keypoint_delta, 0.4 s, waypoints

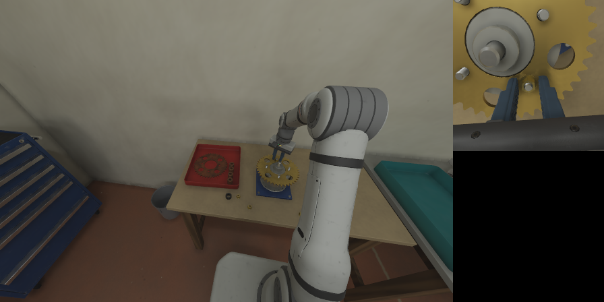R 266 559 561, 0 100 0, -79 0 61, 24. Base. Head 10 42. Camera 703, 0 67 74, 100 0 0

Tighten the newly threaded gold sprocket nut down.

R500501500480500514519500486 B500500500 E499500
